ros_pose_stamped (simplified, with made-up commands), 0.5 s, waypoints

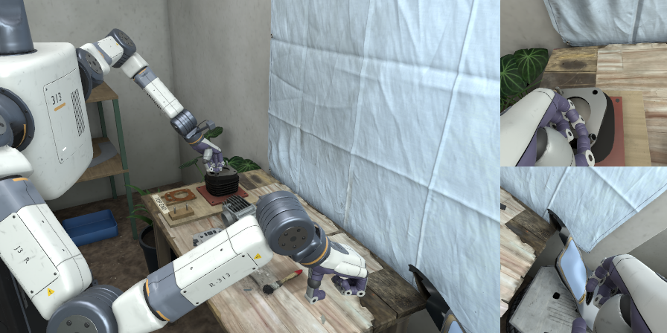R 648 -255 253, 4 1 -100, 92 40 5, 22, tips 16 21 107, 17 73 108, 6 44 74, -10 40 66, -22 39 60. L 379 529 109, 16 -38 -91, -56 -80 24, 0, tips 18 -40 106, 20 -51 108, 6 -43 71, -10 -40 63, -21 -39 56. Base. Camera 499 -807 764, 0 91 -42, 100 -1 0
right_pose: {position: {x: 0.6484, y: -0.2550, z: 0.2533}, orientation: {x: 0.547, y: 0.837, z: 0.017, w: 0.015}}
right_gripper: {position: 0.0223}
right_thumb: {thumb_x: 0.0163, thumb_y: 0.0208, thumb_z: 0.1066}
right_index: {index_x: 0.0168, index_y: 0.0726, index_z: 0.1076}
right_middle: {middle_x: 0.0065, middle_y: 0.0436, middle_z: 0.0743}
right_ring: {ring_x: -0.0101, ring_y: 0.0404, ring_z: 0.0657}
right_little: {little_x: -0.0215, little_y: 0.0393, little_z: 0.0595}
left_pose: {position: {x: 0.3794, y: 0.5286, z: 0.1093}, orientation: {x: 0.938, y: -0.273, z: 0.134, w: 0.165}}
left_gripper: {position: 0.0000}
left_thumb: {thumb_x: 0.0176, thumb_y: -0.0399, thumb_z: 0.1060}
left_index: {index_x: 0.0197, index_y: -0.0513, index_z: 0.1077}
left_middle: {middle_x: 0.0065, middle_y: -0.0433, middle_z: 0.0712}
left_ring: {ring_x: -0.0098, ring_y: -0.0400, ring_z: 0.0630}
left_little: {little_x: -0.0209, little_y: -0.0393, little_z: 0.0564}
base: {forward: 0.0000, left: 0.0000, turn_left: 0.000}

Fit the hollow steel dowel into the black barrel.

right_pose: {position: {x: 0.6483, y: -0.2549, z: 0.2534}, orientation: {x: 0.547, y: 0.837, z: 0.017, w: 0.015}}
right_gripper: {position: 0.0226}
right_thumb: {thumb_x: 0.0163, thumb_y: 0.0208, thumb_z: 0.1065}
right_index: {index_x: 0.0168, index_y: 0.0724, index_z: 0.1076}
right_middle: {middle_x: 0.0065, middle_y: 0.0436, middle_z: 0.0744}
right_ring: {ring_x: -0.0101, ring_y: 0.0404, ring_z: 0.0658}
right_little: {little_x: -0.0213, little_y: 0.0393, little_z: 0.0596}
left_pose: {position: {x: 0.3802, y: 0.5278, z: 0.1208}, orientation: {x: 0.942, y: -0.281, z: 0.106, w: 0.147}}
left_gripper: {position: 0.0078}
left_thumb: {thumb_x: 0.0177, thumb_y: -0.0300, thumb_z: 0.1075}
left_index: {index_x: 0.0181, index_y: -0.0628, index_z: 0.1076}
left_middle: {middle_x: 0.0065, middle_y: -0.0432, middle_z: 0.0742}
left_ring: {ring_x: -0.0098, ring_y: -0.0399, ring_z: 0.0658}
left_little: {little_x: -0.0212, little_y: -0.0393, little_z: 0.0593}
base: {forward: -0.0001, left: 0.0001, turn_left: 0.000}
